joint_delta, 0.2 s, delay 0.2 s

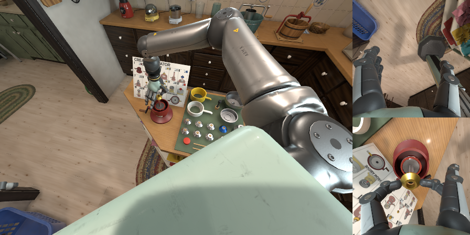R joints 100 24 -116 79 -70 13 34, 605 -175 188, -1 0 -100, -36 93 0, 35, tips 0 -29 130, 23 84 143, 0 25 131, -23 79 145. L joints 6 139 -14 131 -51 32 -137, 348 439 364, 0 0 -100, 0 -100 0, 126, tips 0 76 145, 23 -74 147, 0 -74 147, -23 -74 147. Torso joints 826. Base. Head -29 57. Camera 115 -32 738, 47 -26 -84, -48 -88 0

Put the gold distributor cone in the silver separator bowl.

R455489491472533475491485t500509496i500505497m500486494r500500500 B500500500
